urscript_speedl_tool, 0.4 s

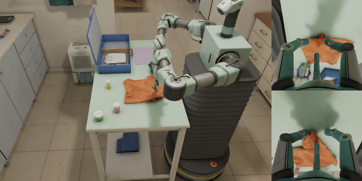R 143 986 1323, -7 99 -11, 74 -2 -67, 51, tips 0 -34 147, 29 17 147, -28 17 147. L 144 880 1025, 0 100 6, -68 4 -74, 50, tips 0 33 146, 29 -17 146, -29 -16 146. Base. Camera 1855, 0 66 75, 100 1 0

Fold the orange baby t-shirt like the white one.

speedl(in_tool([0.000, -0.001, -0.004, 0.00, 0.00, 0.00]), a=5) # right
rq_move(155) # right
set_thumb([0.000, 0.000, 0.000]) # right
set_index([0.000, 0.000, 0.000]) # right
set_middle([0.000, 0.000, 0.000]) # right
speedl(in_tool([0.000, 0.000, 0.000, 0.00, 0.00, 0.00]), a=5) # left
rq_move(165) # left
set_thumb([0.000, 0.000, 0.000]) # left
set_index([0.000, 0.000, 0.000]) # left
set_middle([0.000, 0.000, 0.000]) # left
set_base([0.000, 0.000, 0.000])
